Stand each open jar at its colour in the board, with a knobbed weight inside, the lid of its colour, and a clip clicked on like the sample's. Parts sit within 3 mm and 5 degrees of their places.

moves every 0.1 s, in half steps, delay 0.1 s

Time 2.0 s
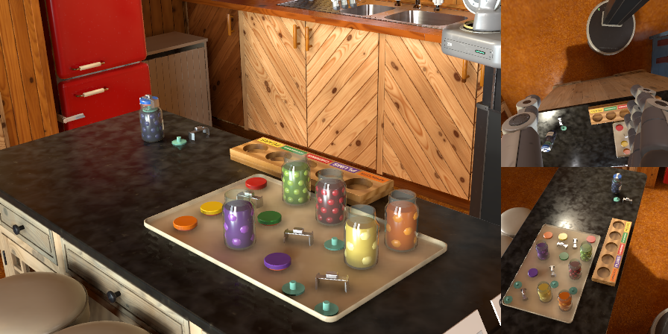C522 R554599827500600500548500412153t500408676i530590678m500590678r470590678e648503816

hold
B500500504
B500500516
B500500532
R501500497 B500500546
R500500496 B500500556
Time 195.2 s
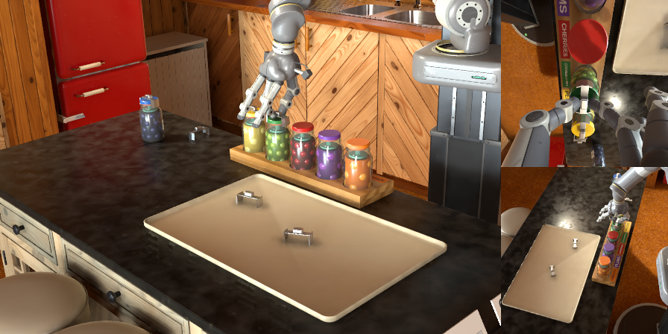C522 R511660744489598513426501433013t500480675i530608670m500516678r470608669e581516740

Rt500493500i500512491m500508500r500512491
Rt500494501i500513490m500507500r500513490
Rt500495501i500506495r500510492
R500498500t500499500
R500488500t500502500i500505496r500504497
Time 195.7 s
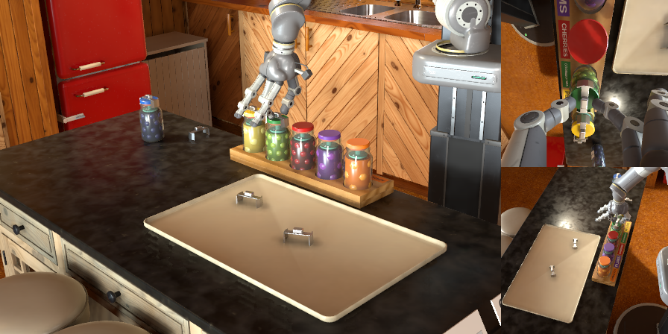C522 R511660744489598513426500433029t500472676i530617663m500524678r470621660e581516740

R499478498t500504500i500505496m500499500
R489478490i500505496m500497500
R478484483i500504496
R477500481
R482514485
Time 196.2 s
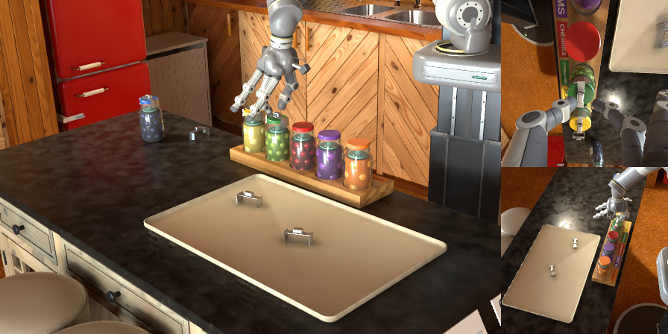C522 R508656742489598513426500433025t500475676i530623659m500523678r470625657e582515740

R491522493
R497524499
R497532499
R496538498
hold
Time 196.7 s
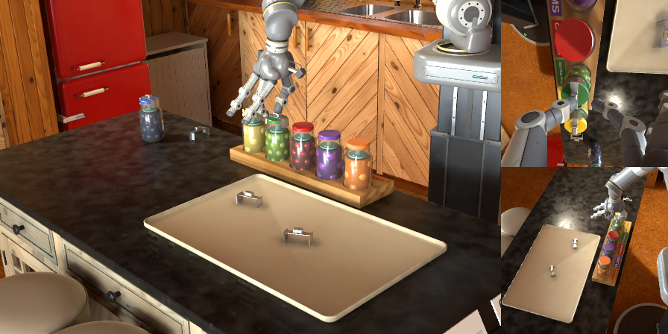C522 R507658740489598514426502433025t500475675i530625657m500523678r470625657e579517738

R495532496
R495522496t500501502
R496508498
R501494502t500502502
R508484509t500502502
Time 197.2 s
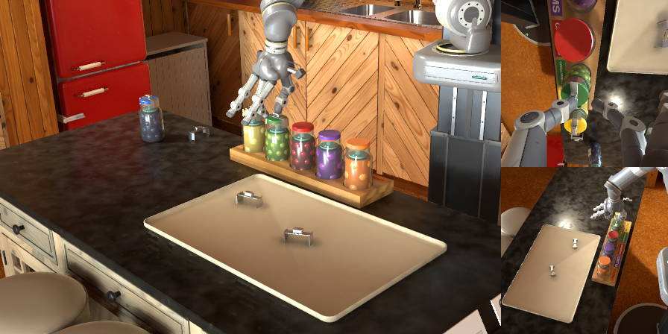C522 R506658740490598515426503433026t500474675i530625657m500523678r470625657e579517738

R517490518t500502501
R525506522t500501500
R518520515498500501500t500500499
R505524504
R500516500
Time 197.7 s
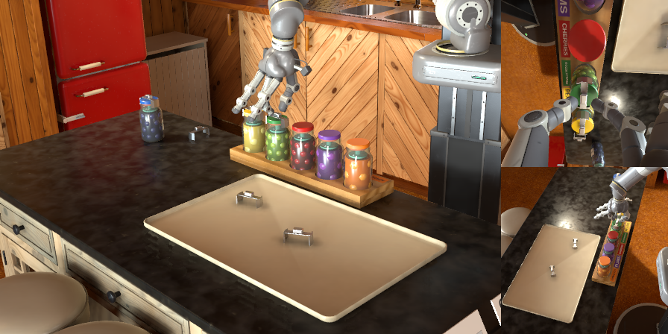C522 R510658744489598513426500433024t500476677i530625657m500523678r470625657e582515740

hold
Rt500499500
hold
Rt500504500m500497500
Rm500490500
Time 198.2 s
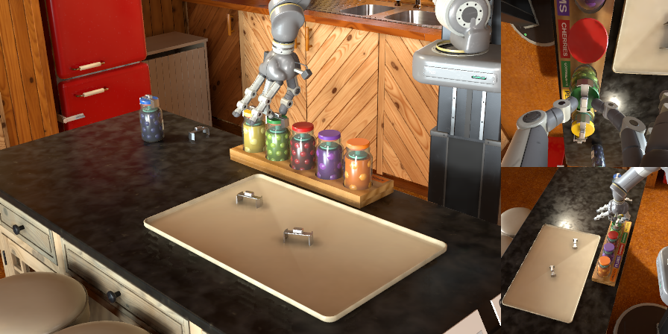C522 R510660744489598513426500433023t500476676i530625657m500523678r470625657e581516740

Rm500494500
Rt500505500m500495500
Rt500505500m500501500
Rm500501500
Rt500501499i500499501m500497499
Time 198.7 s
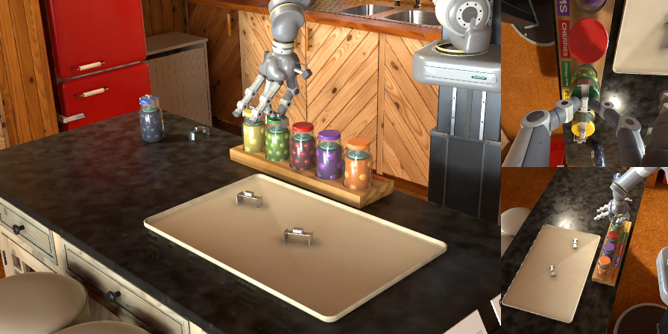C522 R511660744489598513426500433013t500482676i530625657m500517678r470625657e581516740

Ri500496504r500497502
R499502498i500494505m500495499r500496503
R499496498t500501500i500493506m500497499r500496503
R500488500i500497503r500495504
R500484500i500497502r500495504
R500486500m500498500
